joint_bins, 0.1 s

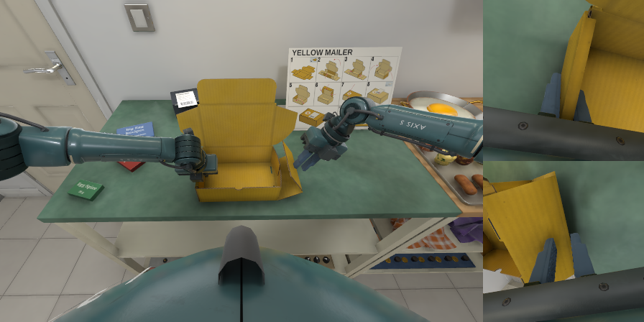R joints 78 48 -93 88 -76 63 -148, 496 -180 74, -1 43 -90, 3 -90 -43, 20. L joints 80 32 -108 99 -129 64 -96, 509 124 19, 42 1 -91, 4 -100 0, 9. Torso joints 458. Base. Head 0 48. Camera 103 -1 524, 67 0 -74, 0 -100 0

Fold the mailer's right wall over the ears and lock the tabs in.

135 119 124 131 119 136 143 97 128 128 128 128 128 128 128 0 128 128 128 128 128 128
